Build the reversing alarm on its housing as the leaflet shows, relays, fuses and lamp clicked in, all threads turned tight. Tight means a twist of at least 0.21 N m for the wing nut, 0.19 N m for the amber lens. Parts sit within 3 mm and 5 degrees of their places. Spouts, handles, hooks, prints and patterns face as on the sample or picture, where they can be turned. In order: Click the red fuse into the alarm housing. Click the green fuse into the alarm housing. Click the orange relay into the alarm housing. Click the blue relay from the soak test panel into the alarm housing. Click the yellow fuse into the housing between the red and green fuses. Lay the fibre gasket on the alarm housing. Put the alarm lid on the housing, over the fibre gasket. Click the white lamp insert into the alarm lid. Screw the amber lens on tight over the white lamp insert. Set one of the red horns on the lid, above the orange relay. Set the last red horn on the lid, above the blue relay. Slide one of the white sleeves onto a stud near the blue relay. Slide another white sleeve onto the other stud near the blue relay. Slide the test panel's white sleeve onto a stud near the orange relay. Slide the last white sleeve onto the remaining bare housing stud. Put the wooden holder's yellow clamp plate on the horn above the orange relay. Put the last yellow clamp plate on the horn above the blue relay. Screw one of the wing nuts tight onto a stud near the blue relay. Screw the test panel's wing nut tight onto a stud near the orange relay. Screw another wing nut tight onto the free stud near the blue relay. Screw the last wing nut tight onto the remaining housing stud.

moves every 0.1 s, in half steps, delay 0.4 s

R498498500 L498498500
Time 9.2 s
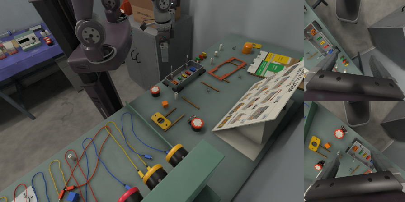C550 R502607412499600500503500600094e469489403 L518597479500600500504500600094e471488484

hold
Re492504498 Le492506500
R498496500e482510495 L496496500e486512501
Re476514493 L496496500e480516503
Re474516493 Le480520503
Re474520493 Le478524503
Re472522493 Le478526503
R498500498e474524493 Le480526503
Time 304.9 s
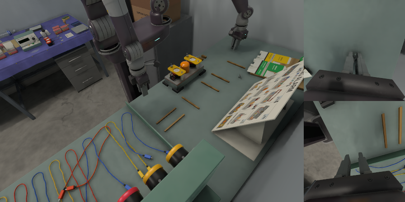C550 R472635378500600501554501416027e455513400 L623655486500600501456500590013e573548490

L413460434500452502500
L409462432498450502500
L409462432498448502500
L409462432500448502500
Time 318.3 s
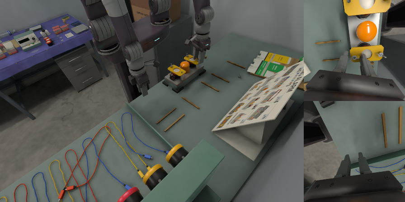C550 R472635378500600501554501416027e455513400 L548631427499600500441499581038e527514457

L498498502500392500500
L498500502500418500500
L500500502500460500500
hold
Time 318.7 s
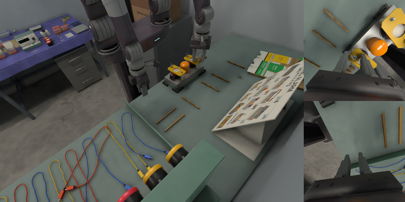C550 R472635378500600501554501416027e455513400 L549631427500600499401500511038e527514458

hold
L498498500500502498462
hold
L498498502500500500500
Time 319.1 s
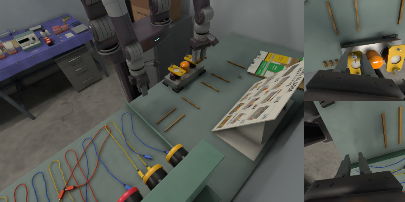C550 R472635378500600501554501416027e455513400 L549631427500600499407499463038e528514458

hold
L498500502500524500500
L498500502500568500500
L498500502500598500500
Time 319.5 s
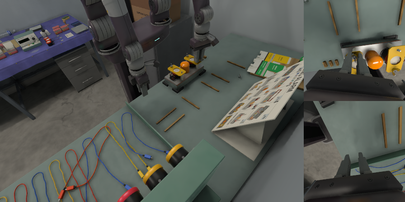C550 R472635378500600501554501416027e455513400 L549631427500600499407500464013e527514458

L498500502500608502500
L498500502500608502500
L498500502500608500500
L498500502500608500500
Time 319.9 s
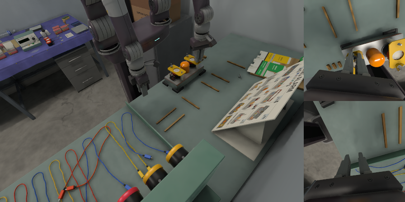C550 R472635378500600501554501416027e455513400 L549631427500600499400500497012e527514458

L498500502500608502500
L498500502500608502500
L498500502500608500500
L498500502500608500500
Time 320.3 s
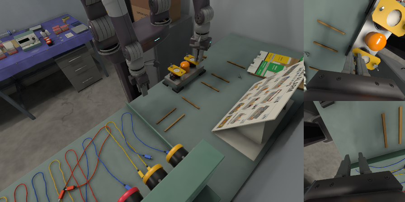C550 R472635378500600501554501416027e455513400 L548631427500600500430500572012e527514457

L498500502500608502500
L498500502500608500500
L498500502500610500500
L498500502500608500500
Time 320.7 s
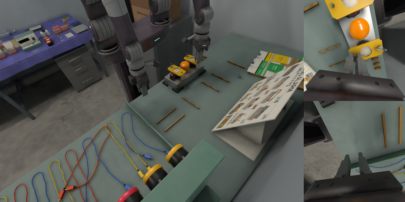C550 R472635378500600501554501416027e455513400 L548631427500600500506500600012e527514457

L498500502500608500500
L498500502502610500500
L498500502500608500500
L498500502500608500500
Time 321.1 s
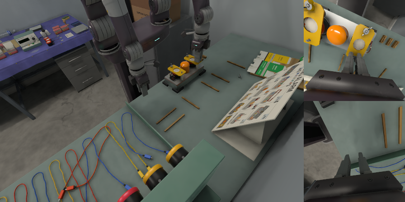C550 R472635378500600501554501416027e455513400 L548631427500600500577499564012e527514457

L498500502500608500500
L498500502500608500500
L498500502500608500500
L498500502500608500500
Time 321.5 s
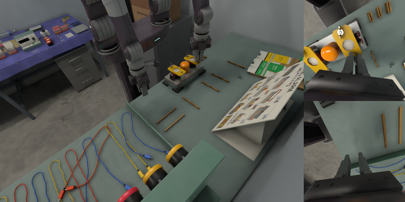C550 R472635378500600501554501416027e455513400 L549631427501600500599499486012e527514457

L498500502500610500500
L498500502500608500500
L498500502500608500500
L498500502500608500500
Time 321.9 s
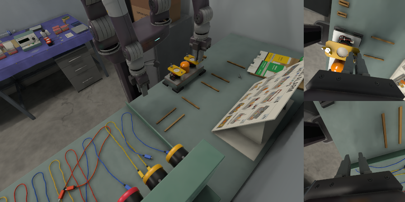C550 R472635378500600501554501416027e455513400 L549631427501600499557499418012e527514457

L498500502500608500500
L498500502500584500500
L498500502500540500500
hold
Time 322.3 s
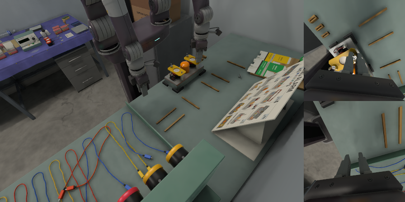C550 R472635378500600501554501416027e455513400 L549631427501600499478499403012e527514458

hold
L498500502500500500525
hold
hold
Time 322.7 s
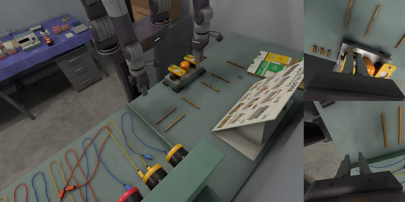C550 R472635378500600501554501416027e455513400 L549631427501600499435499424012e527514458

hold
L500498502500492500500
L500498502500454500500
L498498502500414500500
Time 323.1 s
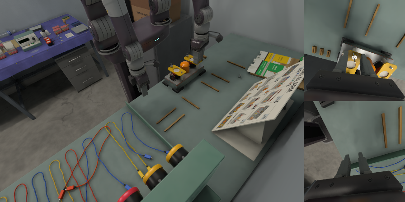C550 R472635378500600501554501416027e455513400 L548631427501600499435499424037e527514457

L498498502500396500500
L498498502500392500500
L498498502500392500500
L498498502500392500500
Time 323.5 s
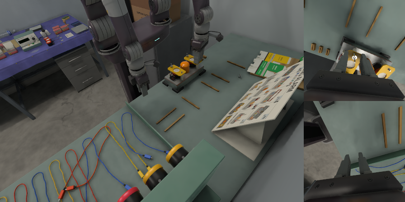C550 R472635378500600501554501416027e455513400 L549631427501600499455499411037e527514457

L500498502502392500500
L500498502502392500500
L498498502500392498500
L498498502500390498500
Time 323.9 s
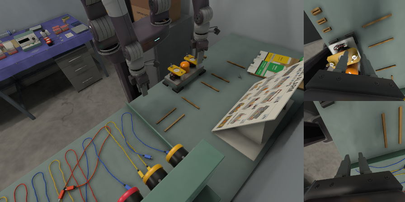C550 R472635378500600501554501416027e455513400 L548631427501600499535499406037e527514457

L498500500500390500500
L498500500500392500500
L498498502500392500500
L498498502498392500500
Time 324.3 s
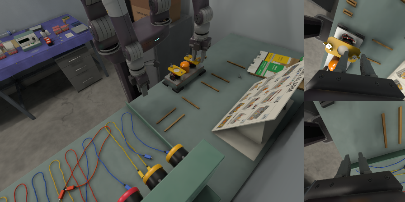C550 R472635378500600501554501416027e455513400 L548631427502600501592499462037e527514457

L500498500498390500500
L500498500500392500500
L500498502500392500500
L498498502500392500500
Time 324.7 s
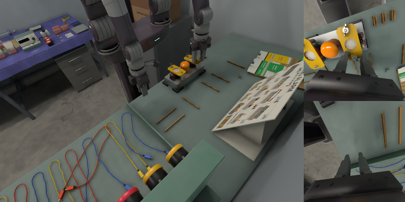C550 R472635378500600501554501416027e455513400 L548631427501600501591499542037e527514457

L498498500500392500500
L500498500500392500500
L500500502500392500500
L500500502500392500500
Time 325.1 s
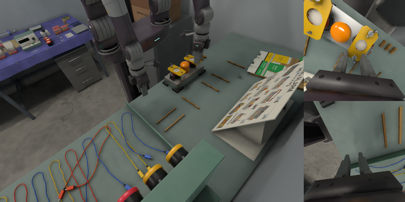C550 R472635378500600501554501416027e455513400 L548631427500600501530500595037e527514457

L498498502500392500500
L498498502500392498500
L500498500500392498500
L500498500500394500500
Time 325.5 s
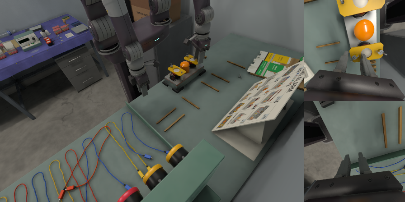C550 R472635378500600501554501416027e455513400 L548631427499600500450499586037e528514457

L500498502500392500500
L500500502500400500500
L498498502500438500500
L498498502500478498500
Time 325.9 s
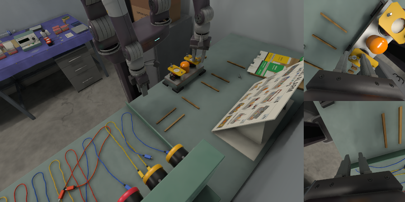C550 R472635378500600501554501416027e455513400 L549631427500600499402500522037e528514457

hold
L498500502500502500463
hold
L500498502
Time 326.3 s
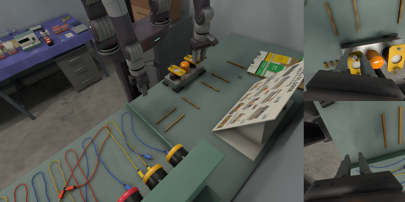C550 R472635378500600501554501416027e455513400 L549631427500600499407499464037e527514457

hold
L500498502500508500500
L500500502500546500500
L498500502500586500500
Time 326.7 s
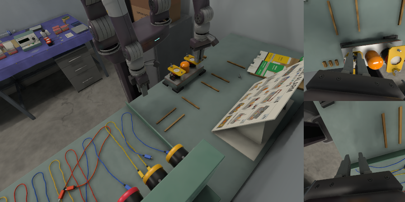C550 R472635378500600501554501416027e455513400 L549631427500600499407500464013e527514457

L498500502500604500500
L498500502500608500500
L498500502500608500500
L498500502500608500500
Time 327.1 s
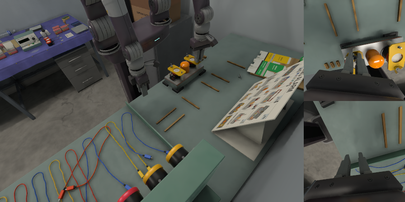C550 R472635378500600501554501416027e455513400 L548631427500600499401500487012e528514457

L498500502500610500500
L498500502500608502500
L498500502500608502500
L498500502500608500500
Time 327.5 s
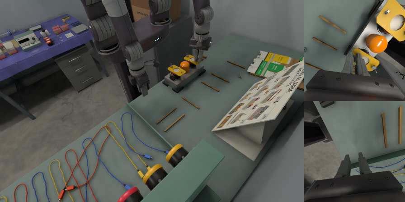C550 R472635378500600501554501416027e455513400 L548631427500600500423500564012e528514457

L498500502500610500500
L498500502500608500500
L498500502500608500500
L498500502500608500500
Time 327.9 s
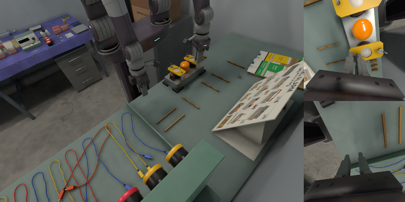C550 R472635378500600501554501416027e455513400 L548631427500600500495500600012e527514457

L498500502500608500500
L498500502500608500500
L498500502500610500500
L498500502500610500500
